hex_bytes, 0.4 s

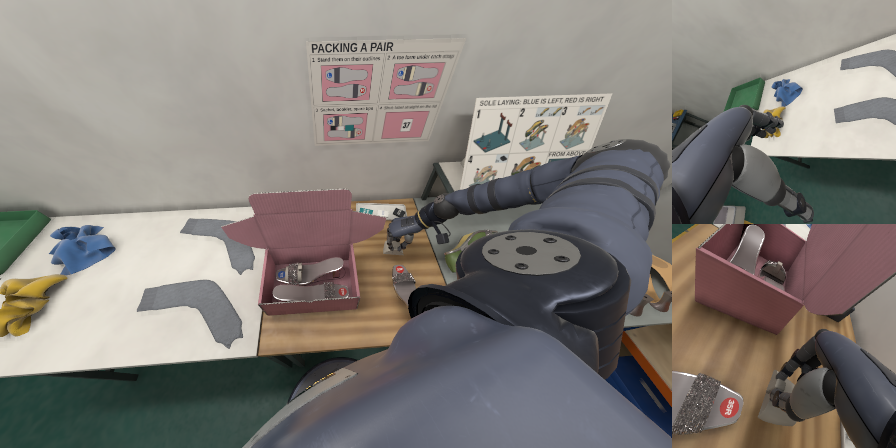R 204 665 402, -1 99 -10, -99 0 15, 3, tips 15 32 124, 16 56 125, 6 44 65, -10 42 57, -22 41 52. L -562 282 -30, 0 100 0, 56 0 -83, 96, tips 15 12 123, 21 -106 124, 4 -106 125, -13 -107 122, -28 -104 102. Base. Head -34 53. Camera 764, 0 80 60, 100 0 0

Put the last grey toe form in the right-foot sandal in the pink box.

8107D37DF7F97F6801FFF80080080080080080080180E7F780180B7E9800800800800800800800800800000800800800800800800800800800800800800800800800800800800800800
